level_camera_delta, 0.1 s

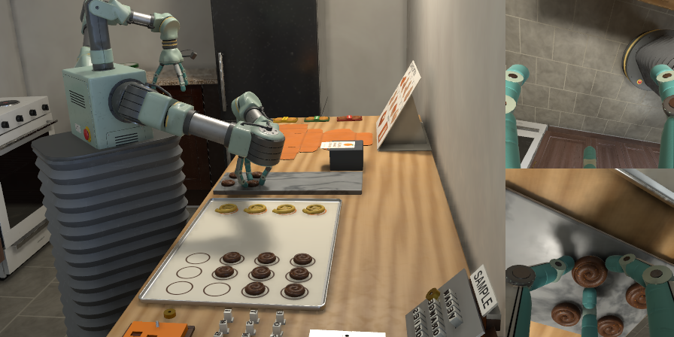R -44 621 1808, 0 100 0, -96 0 28, 41, tips 0 -29 147, 25 14 146, -24 14 147. L -343 405 2406, 0 100 0, 53 0 -85, 142, tips 0 82 147, 71 -41 147, -71 -41 147. Base. Camera 651, -2 31 95, 100 7 0

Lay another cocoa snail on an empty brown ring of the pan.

R500494500500500500484t500504498i496497498m504497498 L500500500500500500500 B500500500
